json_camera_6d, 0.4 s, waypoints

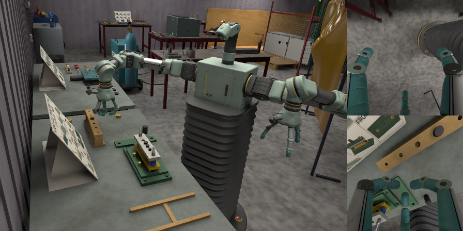R -349 -5 1425, -6 91 40, 59 -29 75, 24, tips 0 -20 132, 17 10 132, -17 10 133. L 440 111 1105, -7 91 41, -81 -29 50, 142, tips 0 82 147, 71 -41 147, -71 -41 147. Base. Camera 753, 7 -91 -41
{"right": {"position": [-0.349, -0.005, 1.425], "rotation": [-0.802, -0.287, 0.523, 0.594, -0.290, 0.751], "gripper": 0.024, "thumb": [0.000, -0.020, 0.132], "index": [0.017, 0.010, 0.132], "middle": [-0.017, 0.010, 0.133]}, "left": {"position": [0.440, 0.111, 1.105], "rotation": [-0.578, 0.299, -0.760, -0.813, -0.291, 0.504], "gripper": 0.142, "thumb": [0.000, 0.082, 0.147], "index": [0.071, -0.041, 0.147], "middle": [-0.071, -0.041, 0.147]}, "base": [0.000, 0.000, 0.000]}

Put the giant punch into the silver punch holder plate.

{"right": {"position": [-0.448, -0.020, 1.512], "rotation": [-0.811, -0.285, 0.511, 0.582, -0.298, 0.757], "gripper": 0.023, "thumb": [0.000, -0.020, 0.132], "index": [0.017, 0.009, 0.133], "middle": [-0.017, 0.010, 0.132]}, "left": {"position": [0.440, 0.110, 1.105], "rotation": [-0.578, 0.300, -0.759, -0.813, -0.290, 0.504], "gripper": 0.142, "thumb": [0.000, 0.082, 0.147], "index": [0.071, -0.041, 0.147], "middle": [-0.071, -0.041, 0.147]}, "base": [0.000, 0.000, 0.000]}
